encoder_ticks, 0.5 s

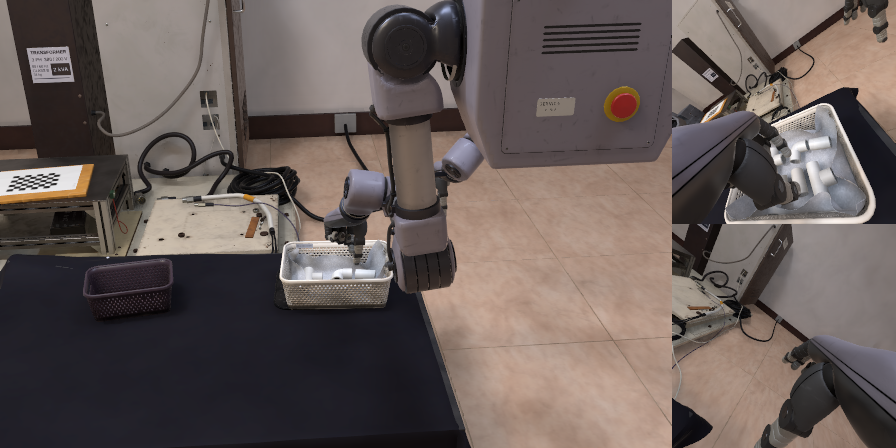R joints 47 -17 21 130 22 -133, 692 22 429, 27 0 -96, 96 0 27, 96, tips 15 -12 123, 26 105 124, 5 106 125, -16 106 122, -40 102 103. L joints -7 -7 99 -17 -57 18, 440 261 421, 0 0 -100, -96 -28 0, 20, tips 15 -22 125, 23 -70 126, 5 -43 75, -11 -40 66, -27 -38 59. Torso joints 142. Base. Camera -1034 382 1210, 90 -5 -44, -7 -100 -2
2580,1857,2284,3523,2295,530,96,15,-12,123,26,105,124,5,106,125,-16,106,122,-40,102,103,1967,1971,3179,1849,1405,2256,20,15,-22,125,23,-70,126,5,-43,75,-11,-40,66,-27,-38,59,142,0,0,2048

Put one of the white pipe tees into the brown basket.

2582,1858,2281,3521,2294,532,96,15,-12,123,26,105,124,5,106,125,-16,106,122,-40,102,103,1981,1943,3101,1797,1463,2288,20,14,-22,124,23,-71,126,5,-43,75,-11,-40,66,-27,-38,59,142,0,0,2048
